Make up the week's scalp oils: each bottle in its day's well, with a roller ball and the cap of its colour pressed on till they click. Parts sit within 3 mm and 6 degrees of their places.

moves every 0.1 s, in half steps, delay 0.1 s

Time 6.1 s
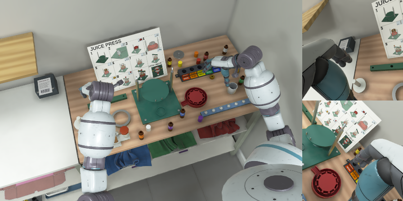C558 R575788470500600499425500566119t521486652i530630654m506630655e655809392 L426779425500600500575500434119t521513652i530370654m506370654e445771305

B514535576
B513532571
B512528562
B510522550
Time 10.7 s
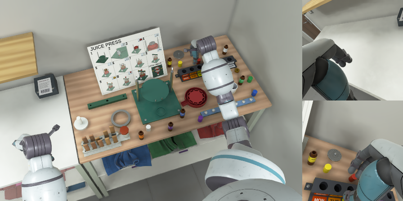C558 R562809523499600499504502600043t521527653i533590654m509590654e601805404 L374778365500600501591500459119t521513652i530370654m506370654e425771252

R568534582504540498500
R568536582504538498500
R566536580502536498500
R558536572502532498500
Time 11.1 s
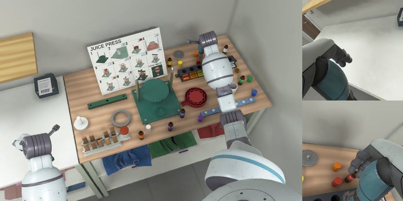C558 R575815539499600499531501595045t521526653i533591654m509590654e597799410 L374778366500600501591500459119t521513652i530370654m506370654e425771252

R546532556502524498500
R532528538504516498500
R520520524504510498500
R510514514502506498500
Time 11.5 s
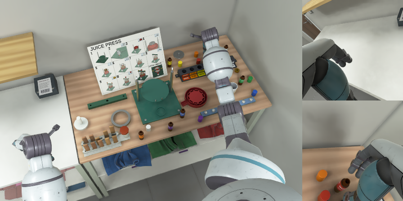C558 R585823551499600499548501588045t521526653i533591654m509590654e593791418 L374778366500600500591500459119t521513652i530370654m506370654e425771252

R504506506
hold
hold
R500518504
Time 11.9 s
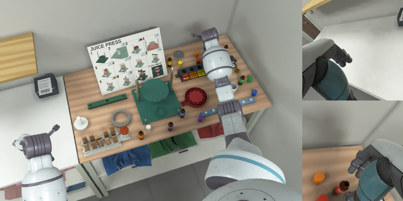C558 R586824553500600499549501587045t521526653i533591654m509590654e593790418 L374778366500600501591500459119t521513652i530370654m506370654e425771252

R498538506502500500500
R498558504
R498560504
R500550502
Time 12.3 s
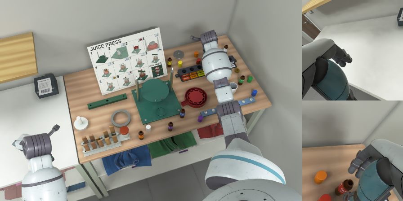C558 R586832553500600500549500587045t521526653i533591654m509590654e592792417 L374778366500600500591500459119t521513652i530370654m506370654e425771252

R498534500
R500516498
R500506498
hold
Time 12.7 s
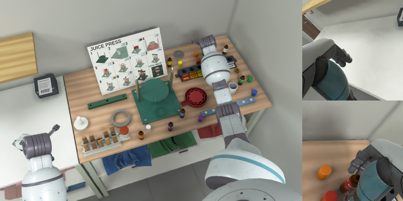C558 R586838553500600500549500587045t521526653i533591654m509590654e591793417 L374778366500600500591500459119t521513652i530370654m506370654e425771252

Rt500502500i500499500m500498500
Rt500506500i500496500m500495500
Rt500509500i500492500m500492500
Rt500511500i500490500m500490500
Rt500511500i500489500m500489500
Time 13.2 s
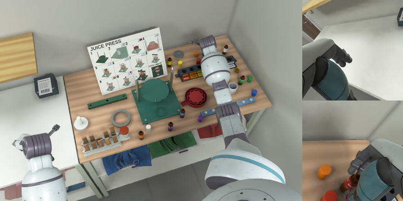C558 R586838553500600500549500587035t521531653i533587654m509586654e591793417 L374778366500600500591500459119t521513652i530370654m506370654e425771252

Rt500503500i500494500m500495500
Rt500498500i500499500m500496500
Rt500504499m500499499
Rt501510497i500498499m500497498
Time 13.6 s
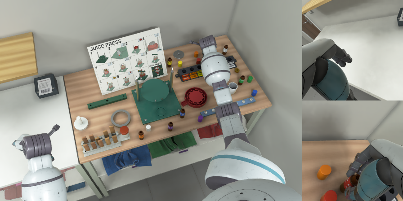C558 R586838553500600500549500587022t521536654i533579655m509578655e591793417 L374778365500600501591500459119t521513652i530370654m506370654e425771252

Rt501512497i500496499m500497498
Rt501507498
Rt500507499i499495499m500495499
hold
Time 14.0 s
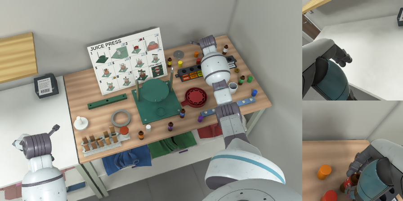C558 R586838553500600500549500587019t522539653i534579654m509578654e591793417 L374778366500600500591500459119t521513652i530370654m506370654e425771252

Rt500508498
hold
Rt501509497
R500492500
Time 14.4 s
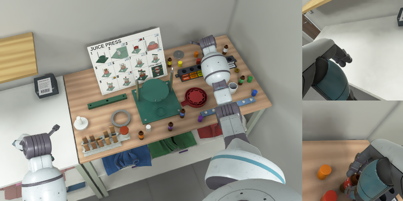C558 R586838553500600500549500587019t521538653i533578654m509577655e591793417 L374778366500600500591500459119t521513652i530370654m506370654e425771252

R498478500500498500500t501510498m500495498
R490454498500490500500t501510498e516492502
R474430492500478500500
R452424484500468500500t501511497i499495499
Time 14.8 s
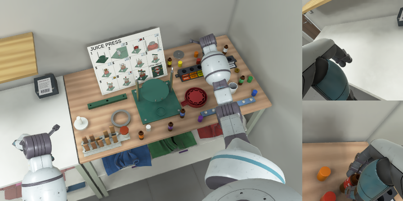C558 R585832553500600500546499589019t522539653i533579655m509577655e594792417 L374778366500600500591500459119t521513652i530370654m506370654e425771252

R428444470498462500500i499494498m499494497
R418474456498458500500
R422502442498458500500
R430514434500458502500m500495498
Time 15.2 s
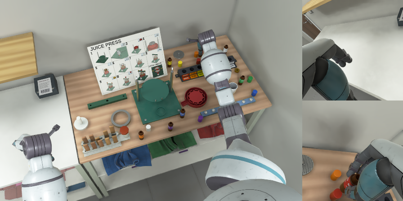C558 R571822547501600500521499598018t522539653i533578654m509577654e596797412 L374779365500600500591500459119t521513652i530370654m506370654e425771252

R432510428500458502500
R432492428498458502500
R432476432498460500500
R438474442498468502500
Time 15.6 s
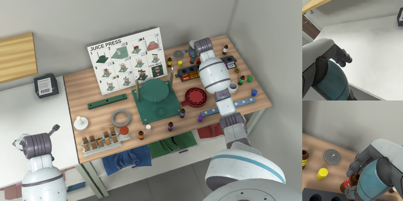C558 R558823533501600501493499600019t522539653i533578654m509577654e599804405 L374778366500600500591500459119t521513652i530370654m506370654e425771252

R450486454498476502500
R466500470498484502500
R482508484
R494508494498496500500
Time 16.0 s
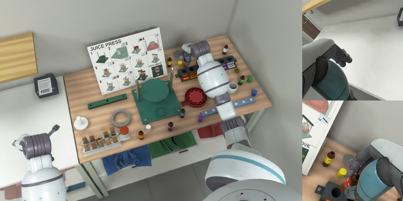C558 R549820524500600501477499597019t522539653i533578654m509577654e600806402 L374778365500600500591500459119t521513652i530370654m506370654e425771252

hold
R500502500
hold
hold
R500512500
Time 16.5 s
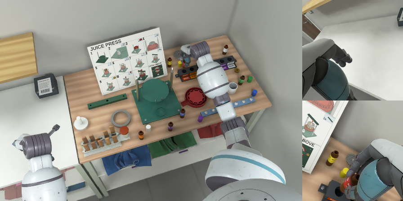C558 R548821524501600500477500597019t522539653i533578654m509577654e600806402 L374778366500600500591500459119t521513652i530370654m506370654e425771252

R502524500500500502500
R502534500
R502534500
R500532500t500512497
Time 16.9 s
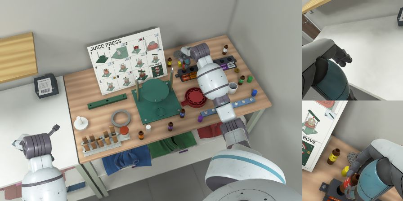C558 R549826524500600500476500597019t522539653i533578654m509577654e599808401 L374778366500600500591500459119t521513652i530370654m506370654e425771252

R500530500
R500530500
R500532500
R500532500
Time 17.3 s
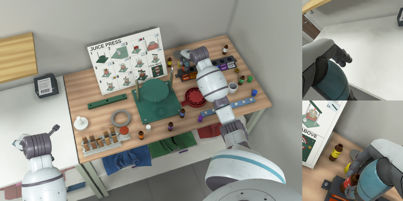C558 R549832524500600500477500597018t521539653i533578654m509577654e599810399 L374778366500600501591500459119t521513652i530370654m506370654e425771252

R500526500
R500514500
hold
hold
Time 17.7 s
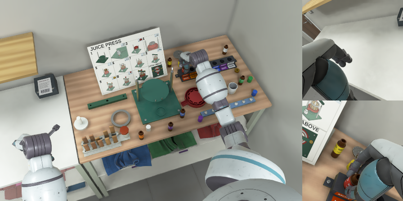C558 R549836524500600500477500597018t521539653i533578654m509577654e599811398 L374778366500600501591500459119t521513652i530370654m506370654e425771252

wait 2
Rt500506498i500497499m500497499
Rt501500500i500499500m500499500
Rt500499500i500501500m500501500
hold
Rt500499500i500501500m500501500
Rt500499500i500502500m500502500
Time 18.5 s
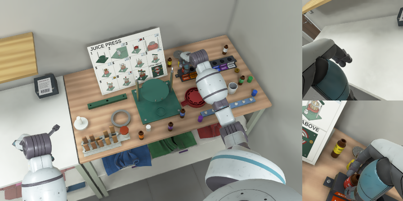C558 R549836524500600500477500597021t521537653i534579654m509578654e599811398 L374778365500600500591500459119t521513652i530370654m506370654e425771252

Rt500495500i500506500m500506500
Rt500493500i500507500m500508500
Ri500505500m500506500
Rt500497500i500501500m500502500
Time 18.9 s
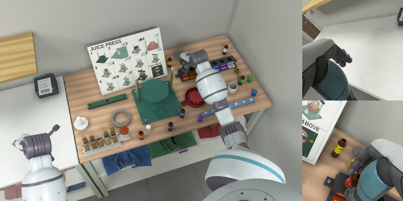C558 R549837524500600500477500597033t521532653i534586654m509585654e599811398 L374778366500600500591500459119t521513652i530370654m506370654e425771252

hold
hold
R500492500t500497500i500503500m500503500
R500478500t500495500i500505500m500505500
R500452500
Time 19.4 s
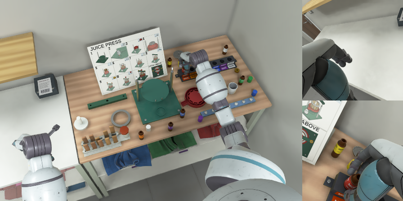C558 R549836524500600500476500597036t521530653i534586654m509586654e599811398 L374778366500600500591500459119t521513652i530370654m506370654e425771252

R500422500
R498398498
R494388492
R490386486500498500500
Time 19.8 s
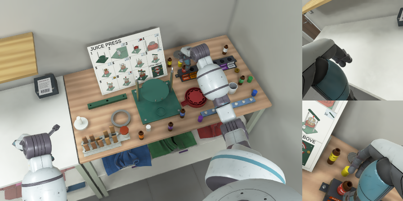C558 R548820524500600500477499597045t521525653i534591654m509591654e600806403 L374778366500600500591500459119t521513652i530370654m506370654e425771252

R486386480
R480388472498496500500
R470396460498496500500
R460406446498496498500
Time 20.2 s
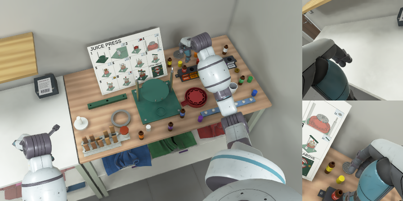C558 R546800520500600501475499597045t521525653i534591654m509591654e600801408 L374778366500600500591500459119t521513652i530370654m506370654e425771252

R450422434498494500500
R442440422498494500500e492496506
R436462414498494500500
R432478408
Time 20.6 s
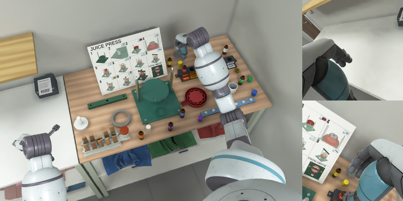C558 R535782505500600501472499596045t521525653i534591654m509591654e597799410 L374778365500600500591500459119t521513652i530370654m506370654e425771252

R430490406498496500500
R430496404498494500500
R430498402498494500500
R436492400498494500500
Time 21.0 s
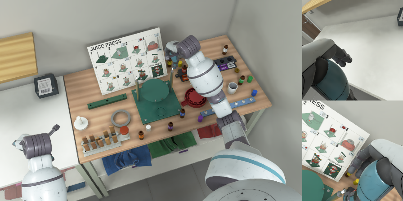C558 R523780489500600501469499595045t521525653i534591654m509591654e594802408 L374778366500600500591500459119t521513652i530370654m506370654e425771252

R444486398498494500500
R454486398498494500500e484510492
R462492396498494502500e520494502
R462508396498494500500e556474514
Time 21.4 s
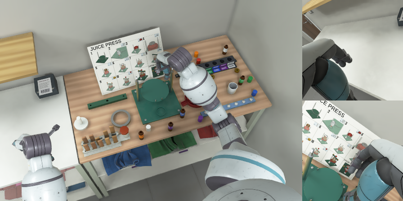C558 R511777466500600501465499594045t521525653i534591654m509591654e592805406 L374778365500600500591500459119t521513652i530370654m506370654e425771252

R456524398498494500500e572458524
R448534402498494500500e566446530
R444540404496494502500e556436536
R442546404496494502500e546428542
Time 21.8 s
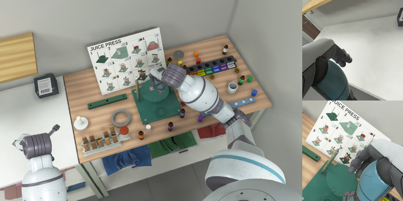C558 R503781446501600502462499592045t521525653i534591654m509591654e605794412 L374778366500600500591500459119t521513652i530370654m506370654e425771252

R442552406e532422546
R446558410498494502500e514426544
R450566416e492468524
R456582424496494500500e478518496
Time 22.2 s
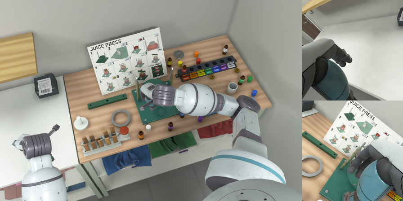C558 R493790430500600502459499591045t521525653i534591654m509591654e608782419 L374778366500600501591500459119t521513652i530370654m506370654e425770252

R458590434e476548478
R466596448498494502500
R476604462
R486592476500496502500
